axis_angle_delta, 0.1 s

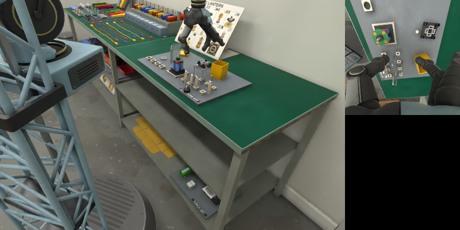R 618 -282 943, 2 -3 -100, 73 -68 3, 68, tips 0 -47 173, 30 125 157, 0 45 175, -30 125 157. Camera -335 -523 1288, 75 27 -60, 36 -93 2

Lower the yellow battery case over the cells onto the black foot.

position: 1.3 -6.0 -0.2; rotation: 0.01 0.01 1.00 9.0; gripper: 6.8; thumb: 0.0 0.0 0.0; index: 0.0 0.0 0.0; middle: 0.0 0.0 0.0; ring: 0.0 0.0 0.0
